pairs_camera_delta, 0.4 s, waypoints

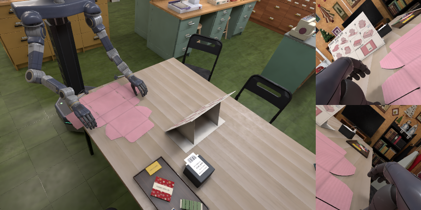R -409 116 1159, 27 87 41, 69 12 -72, 82, tips 15 0 126, 21 97 125, 4 97 125, -12 98 122, -28 98 106. L -136 -78 1398, 27 87 41, -69 -12 71, 65, tips 15 -9 125, 21 -89 126, 4 -89 125, -12 -90 122, -27 -91 108. Base. Camera 992, 11 -69 -71

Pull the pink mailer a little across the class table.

R: position x=-35 y=-21 z=+19 rotation rx=-0.5 ry=+3.9 rz=+4.3 grip=+7 thumb thumb_x=+0 thumb_y=-7 thumb_z=-2 index index_x=+0 index_y=+0 index_z=+0 middle middle_x=+0 middle_y=+0 middle_z=+0 ring ring_x=+0 ring_y=+0 ring_z=+0 | L: position x=-5 y=+1 z=+2 rotation rx=-0.6 ry=+3.9 rz=+4.3 grip=+12 thumb thumb_x=-1 thumb_y=+11 thumb_z=-1 index index_x=+0 index_y=+0 index_z=+0 middle middle_x=+0 middle_y=+0 middle_z=+0 ring ring_x=+0 ring_y=+0 ring_z=+0 | base forward=+0 left=+0 turn_left=+0.0
